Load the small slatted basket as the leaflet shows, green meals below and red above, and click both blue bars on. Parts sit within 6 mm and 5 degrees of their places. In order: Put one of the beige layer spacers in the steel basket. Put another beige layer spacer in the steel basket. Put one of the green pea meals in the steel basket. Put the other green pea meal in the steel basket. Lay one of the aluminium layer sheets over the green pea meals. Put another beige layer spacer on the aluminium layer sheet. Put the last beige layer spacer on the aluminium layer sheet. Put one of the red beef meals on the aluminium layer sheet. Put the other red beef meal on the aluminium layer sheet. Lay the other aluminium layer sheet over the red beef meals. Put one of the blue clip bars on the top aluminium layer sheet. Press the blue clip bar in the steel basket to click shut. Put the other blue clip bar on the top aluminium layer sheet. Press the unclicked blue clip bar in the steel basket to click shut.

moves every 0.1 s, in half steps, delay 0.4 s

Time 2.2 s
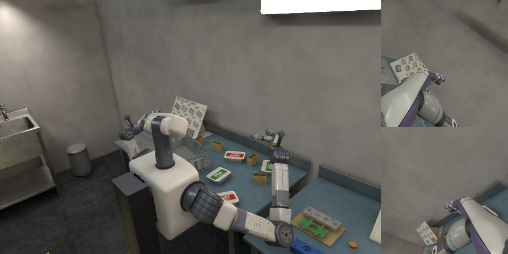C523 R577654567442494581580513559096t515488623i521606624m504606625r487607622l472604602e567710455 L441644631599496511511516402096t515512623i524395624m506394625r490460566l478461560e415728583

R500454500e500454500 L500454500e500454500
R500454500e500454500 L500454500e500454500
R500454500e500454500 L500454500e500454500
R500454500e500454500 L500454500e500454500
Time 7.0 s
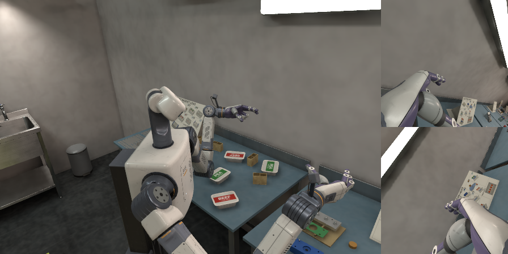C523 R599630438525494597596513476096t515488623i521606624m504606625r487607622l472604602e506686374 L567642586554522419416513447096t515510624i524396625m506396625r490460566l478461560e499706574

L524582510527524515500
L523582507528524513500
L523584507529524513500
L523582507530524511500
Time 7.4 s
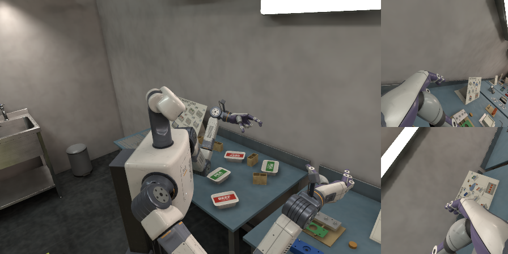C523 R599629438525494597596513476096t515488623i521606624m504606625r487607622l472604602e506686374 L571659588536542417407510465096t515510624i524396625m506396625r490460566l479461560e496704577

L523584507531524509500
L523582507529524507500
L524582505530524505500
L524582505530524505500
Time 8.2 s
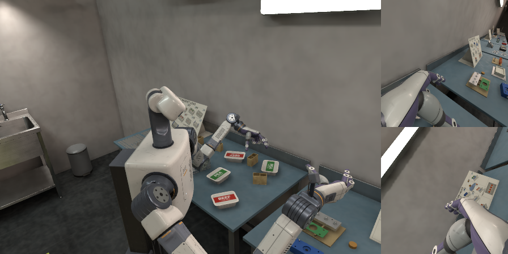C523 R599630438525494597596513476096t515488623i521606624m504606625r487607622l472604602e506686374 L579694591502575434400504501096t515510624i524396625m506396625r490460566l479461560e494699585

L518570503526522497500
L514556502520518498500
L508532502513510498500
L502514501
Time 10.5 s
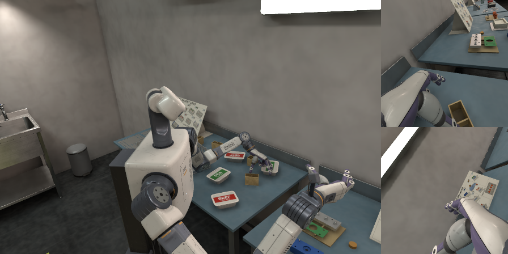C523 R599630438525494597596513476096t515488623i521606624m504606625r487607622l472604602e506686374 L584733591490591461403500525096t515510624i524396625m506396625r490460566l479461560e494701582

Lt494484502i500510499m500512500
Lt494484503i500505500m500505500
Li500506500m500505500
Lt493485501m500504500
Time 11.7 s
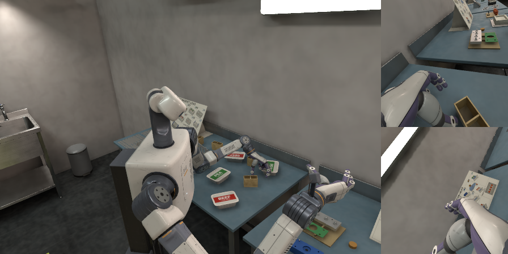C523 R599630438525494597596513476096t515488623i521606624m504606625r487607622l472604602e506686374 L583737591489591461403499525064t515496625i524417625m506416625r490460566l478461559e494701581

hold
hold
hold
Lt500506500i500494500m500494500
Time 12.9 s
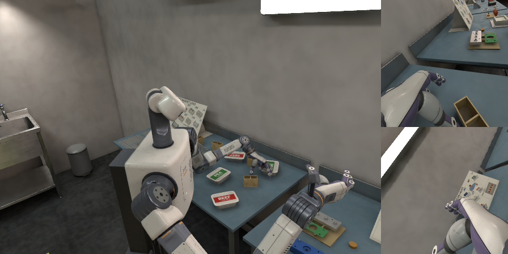C523 R599630438525494597596513476096t515488623i521606624m504606625r487607622l472604602e506686374 L583736591490591461403500525096t515509624i524396625m507396625r490460566l479461560e494701581

L483448501496498501500
L466452500491494503500e477504501
L446456500484490504500e462512495
L433460500480488504500e451514489
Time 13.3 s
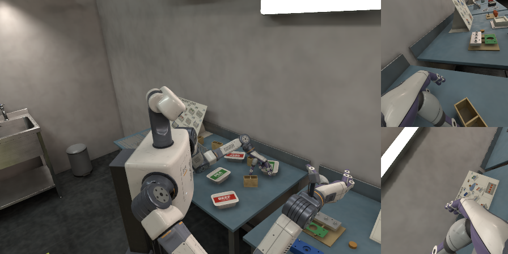C523 R599630438525494597596513476096t515488623i521606624m504606625r487607622l472604602e506686374 L583732591490591461403500525096t515510624i524396625m507396625r490460566l479461560e494701582

L435464501482488503500
L448472501484490504500
L471484499
hold
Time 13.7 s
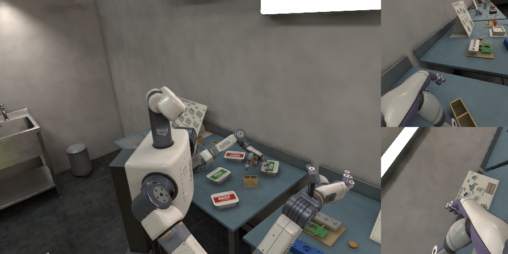C523 R599630438525494597596513476096t515488623i521606624m504606625r487607622l472604602e506686374 L574723591491587452402500519096t515510624i524396625m507396625r490460566l479461560e487702582

hold
hold
hold
L502526488500498500500
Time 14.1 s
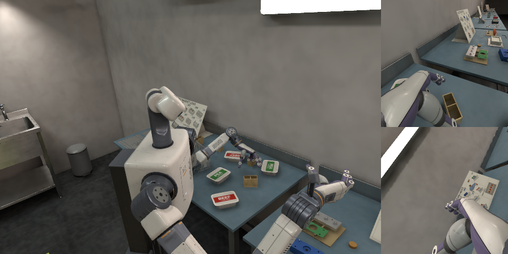C523 R599629438525494597596513476096t515488623i521606624m504606625r487607622l472604602e506686374 L567719590492584446401500514096t515510624i524396625m507396625r490460566l479461560e482703581

L506550479
L506566479500498500500
L506564487
L502560492
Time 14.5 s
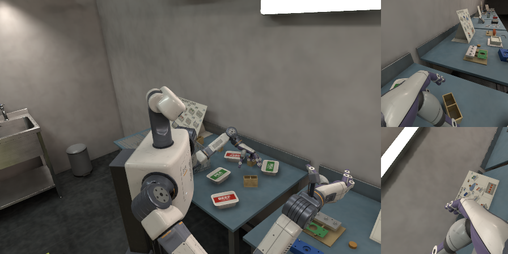C523 R599630438525494597596513476096t515488623i521606624m504606625r487607622l472604602e506686374 L567720590492584446401500514096t515510624i524396625m507396625r490460566l479461560e482704580

L501548496
L500530500
L500512500
hold
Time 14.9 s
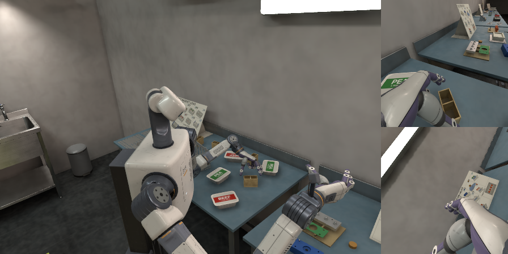C523 R599630438525494597596513476096t515488623i521606624m504606625r487607622l472604602e506686374 L568733587493584446401500513096t515510624i524396625m507396625r490460566l479461560e481707576

Lt500492501i500506501m500506500
Lt500486501i500513501m500512500
Lt500487500i500512500m500512500
Lt500490500i500509499m500512500
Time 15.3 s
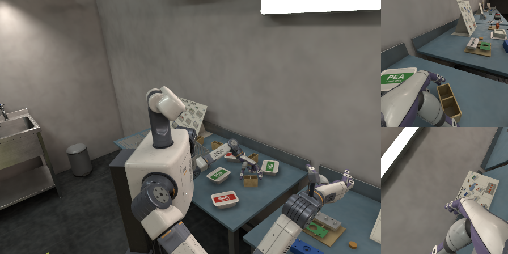C523 R599630438525494597596513476096t515488623i521606624m504606625r487607622l472604602e506686374 L569737586493584446401500513096t515510624i524396625m507396625r490460566l479461560e481707575

Lt500499500i500498500m499500500
Lt500492501i500500501m500501500r500500498l500500498
Lt501484501i499504501m500504500r500500497l500500497
Lt501483501i499507501m500508500
Lt501484500i499509500m500510499r500500497l501500497
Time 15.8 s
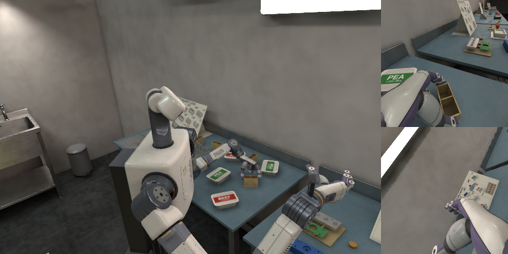C523 R599630438525494597596513476096t515488623i521606624m504606625r487607622l472604602e506686374 L569737586493584446401500513077t515499624i524408625m507407625r490460566l479461560e481707575

Lr500500497
Ll501499498
Lt500483500r500500497l500500498
hold
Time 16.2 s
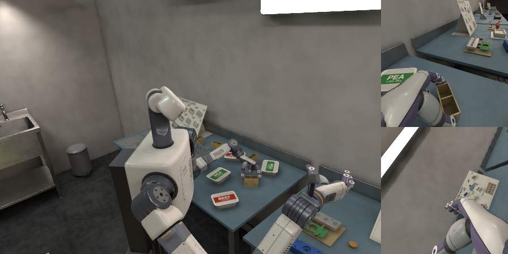C523 R599630438525494597596513476096t515488623i521606624m504606625r487607622l472604602e506686374 L569737586493584446401500513075t515497625i523407626m506407625r490460563l479461556e481707575

Lr500500497l500500498
L489486507500496500500
L471460518500492500500
L449440530500488500500r500499498l500499499
L429430539500486500500
L421430545500484500500
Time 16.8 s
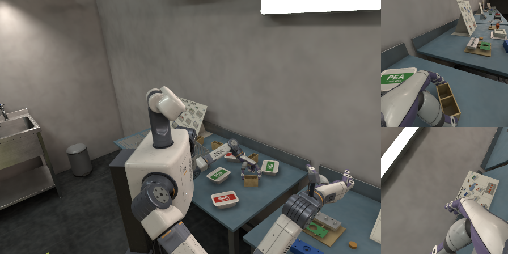C523 R599630438525494597596513476096t515488623i521606624m504606625r487607622l472604602e506686374 L568736587493584446401500513075t515497625i523407625m506407625r491460559l479460553e480707575

L418432548499482502500r499499499l500499499
L418434548499482502500e451490504
L416436548499482502500e455488503
L416438549499482502500t501483500r500498499
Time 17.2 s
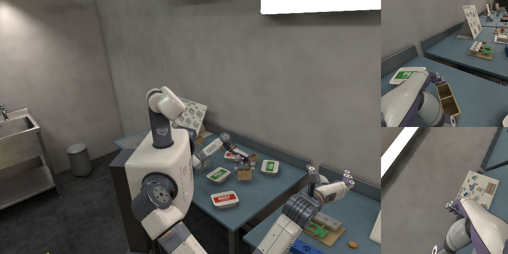C523 R599630438525494597596513476096t515488623i521606624m504606625r487607622l472604602e506686374 L558725593498584446400500504075t515497625i523407625m506407625r491459557l479460552e473706576

L411444552499482502500e440472513
L408452553500482500500e429464514
L406460555500482500500e433466509
L403466556500482500500e432462504
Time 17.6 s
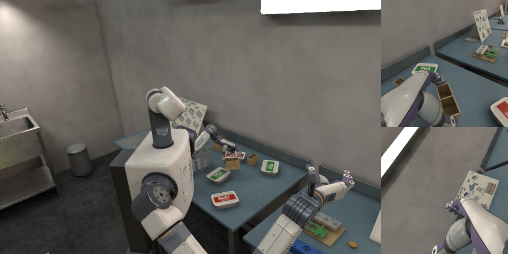C523 R599630438525494597596513476096t515488623i521606624m504606625r487607622l472604602e506686374 L540710604505584446401500490075t515497625i523407625m506407625r490458556l478459551e460703577

L403474556499482502500e430456504
L401478557499482502500
L400482559499482502500
L398488559500482500500
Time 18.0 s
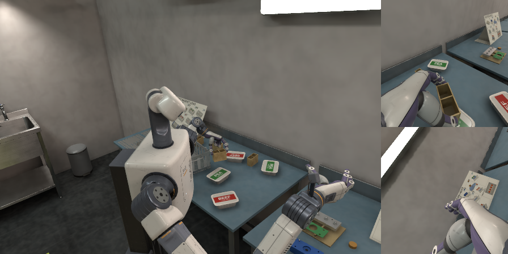C523 R599630438525494597596513476096t515488623i521606624m504606625r487607622l472604602e506686374 L521702615512584447403500477075t515497625i523407625m506407625r490457556l478459551e447697578

L400492559500482500500
L406496555499484502500
L419498546499486502500
L444498533499490502500
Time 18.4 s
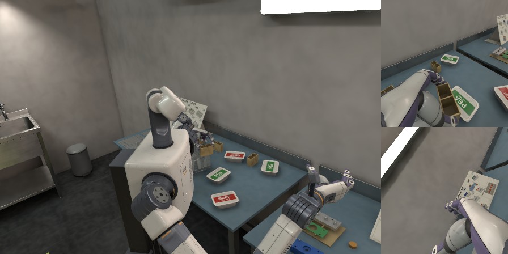C523 R599630438525494597596513476096t515488623i521606624m504606625r487607622l472604602e506686374 L504698625517584449406499466075t515497625i523407625m506407625r490457556l478459551e438691578

L473500515
hold
L500500500502500501500
hold
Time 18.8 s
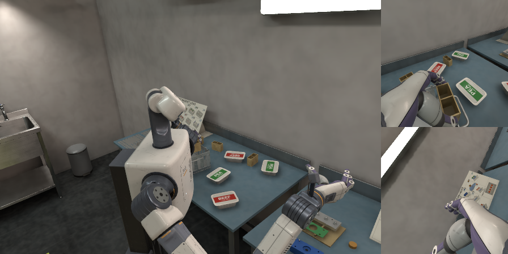C523 R599629438525494597596513476096t515488623i521606624m504606625r487607622l472604602e506686374 L486697636523584451410498455075t515497625i523407625m506407625r490457556l478459551e431685578

L500504500
L502534501
L502566501498500499500
L502594501
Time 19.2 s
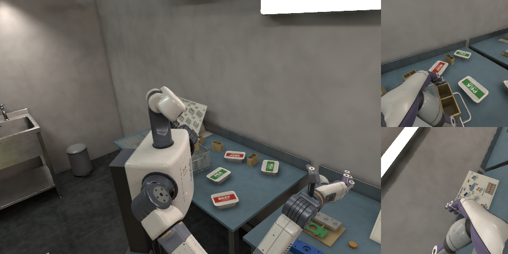C523 R599630438525494597596513476096t515488623i521606624m504606625r487607622l472604602e506686374 L485697636523584451411498455075t515497625i523407625m506407625r490457556l478459551e431685578

L502604501
L500606500
L501600498
L501580498
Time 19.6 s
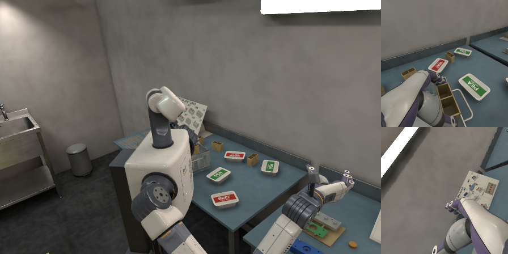C523 R599630438525494597596513476096t515488623i521606624m504606625r487607622l472604602e506686374 L485706636523584451411498455075t515497625i523407625m506407625r490457556l478459551e432687577

L500558500
L500542500
L500532500t500487500i500506501m500507500
L500518500t500496500i500502500m500502500
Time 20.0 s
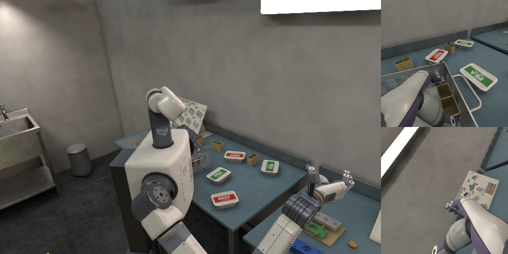C523 R599630438525494597596513476096t515488623i521606624m504606625r487607622l472604602e506686374 L485728636523584450411498455075t515497625i523407625m506407625r490457556l478459551e436694573

Lt500501500i500499500m500499500
Lt500503500i500497500m500497500
Lt500505500i500495500m500495500
Lt500511499i500490499m500489500r500502504l500500503
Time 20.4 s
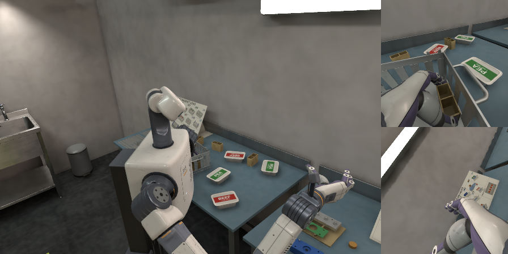C523 R599630438525494597596513476096t515488623i521606624m504606625r487607622l472604602e506686374 L485734636523584451411498455075t515497625i524407626m506407625r490457556l478459551e437695572

Lm500491500r500501504l500501503
Lr500502507l501502506
Li500499500
Lr500500504l500500503
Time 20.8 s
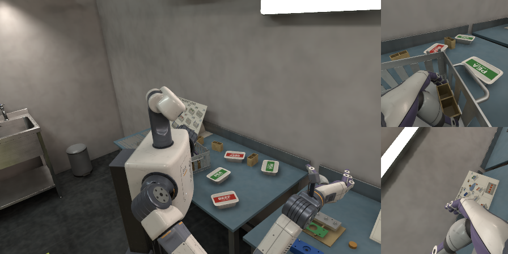C523 R599630438525494597596513476096t515488623i521606624m504606625r487607622l472604602e506686374 L485735636523584451411498455088t515504625i524401625m507401625r490458556l478459552e438695572

Lr500500502l500500502
Lr500500502l500500502
hold
L502500501r500500502
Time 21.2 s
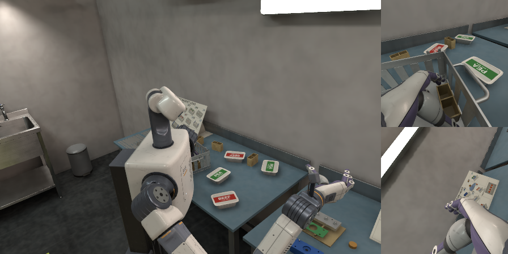C523 R599630438525494597596513476096t515488623i521606624m504606625r487607622l472604602e506686374 L485735636523584451411498455096t515511623i524395624m507395625r490459563l479461557e438695572

hold
L503500503
L503500503
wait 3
L500478500
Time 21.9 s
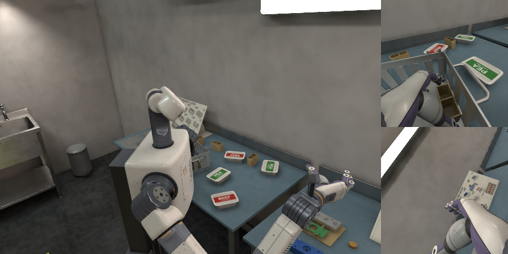C523 R599630438525494597596513476096t515488623i521606624m504606625r487607622l472604602e506686374 L485735637523584451411498455096t515511623i524396625m507395625r490459566l479461559e438695572

L500452500
L500428500
L502418499
L516408496504500501500
L533406494507498504500
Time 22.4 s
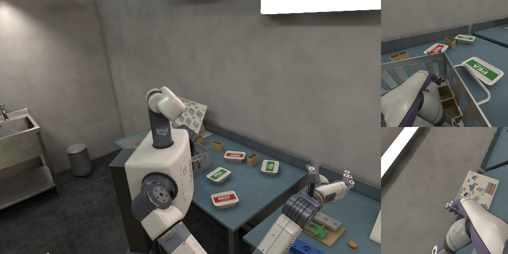C523 R599630438525494597596513476096t515488623i521606624m504606625r487607622l472604602e506686374 L486732637523584451411498455096t515511623i524396625m507395625r490459566l479461559e437694573

L562426488516496509500
L587454481525494514500e511512497
L603478477533492516500e521520494
L610490475535492517500e525520499
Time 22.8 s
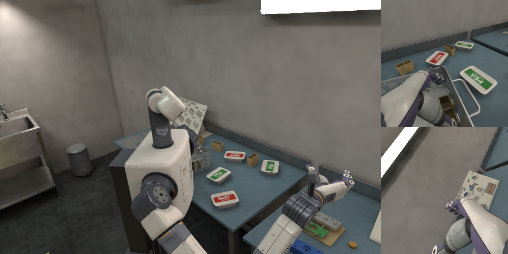C523 R599629438525494597596513476096t515488623i521606624m504606625r487607622l472604602e506686374 L488715637523585453411499455096t515511623i524396625m507395625r490459566l479461559e434691574

L611498478534492519500
L610502482532492518500
L610504488532492518500
L611506494534492519500
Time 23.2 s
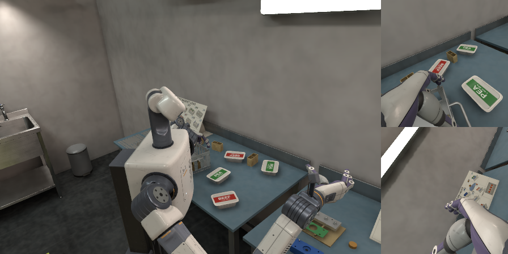C523 R599630438525494597596513476096t515488623i521606624m504606625r487607622l472604602e506686374 L502707634517593466413498451096t515511623i524396625m507395625r490459566l479461559e436692574

L612506503533492521500
L610508509531492520500
L611508513531492520500
L611510513531492522500
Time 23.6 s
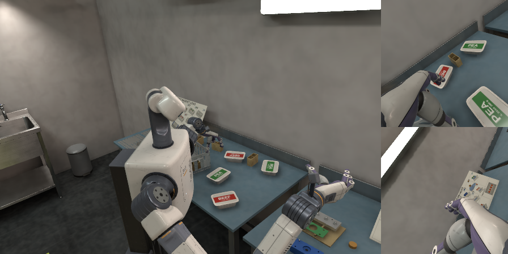C523 R599630438525494597596513476096t515488623i521606624m504606625r487607622l472604602e506686374 L523708631505599489416498446096t515511623i524396625m507395625r490459566l479461559e442694578

L610512515533490523500
L610512515533490523500
L609512514531492522500
L609512514528494523500
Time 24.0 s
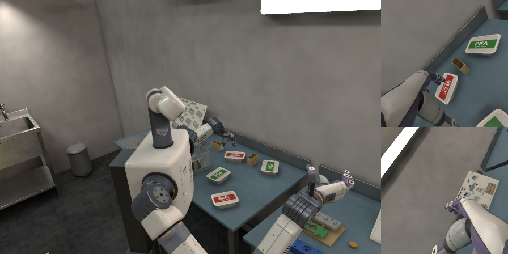C523 R599630438525494597596513476096t515488623i521606624m504606625r487607622l472604602e506686374 L545709633491599510419499441096t515511623i524396625m507395625r490459566l479461559e457691590

L598514513527494521500
L588516512525492520500
L572524512522494517500
L554538508520494517500
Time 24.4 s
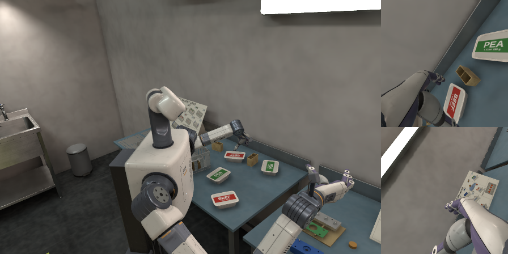C523 R599630438525494597596513476096t515488623i521606624m504606625r487607622l472604602e506686374 L569711637472590532424499436096t515511623i524396625m507395625r490459566l479461559e485680602

L535544502515496513500
L520530498
L506512495501502502500
L499504498
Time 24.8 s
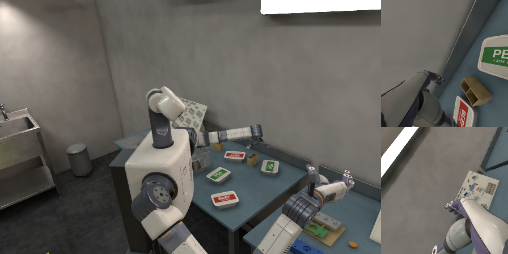C523 R599630438525494597596513476096t515488623i521606624m504606625r487607622l472604602e506686374 L583714641459580543427500432096t515511623i524396625m507395625r490459566l479461559e502675602

hold
L500502500
hold
hold
